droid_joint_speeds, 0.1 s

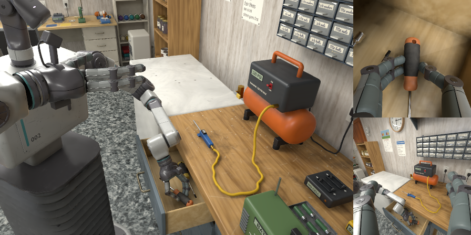R joints 71 54 -19 126 122 -53 81, 470 -89 699, 16 99 -7, 99 -16 -1, 126, tips 0 -75 146, 12 74 147, -12 74 147. L joints 16 54 -38 114 -151 53 -62, 487 213 29, 55 -16 -82, -35 -94 -5, 24, tips 0 19 145, 12 -21 146, -12 -22 146. Torso joints 240. Camera 816 -478 895, -38 75 -53, 89 45 0

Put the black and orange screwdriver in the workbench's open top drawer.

[0.00, 0.00, 0.00, -0.01, 0.00, 0.00, 0.00, 0.00, 0.000, 0.000, 0.000, 0.000, 0.000, 0.000, 0.000, 0.000, 0.000, 0.00, -0.02, -0.02, -0.04, -0.02, -0.03, -0.01, 0.93, 0.000, 0.000, 0.000, 0.000, 0.000, 0.000, 0.000, 0.000, 0.000, 0.000]
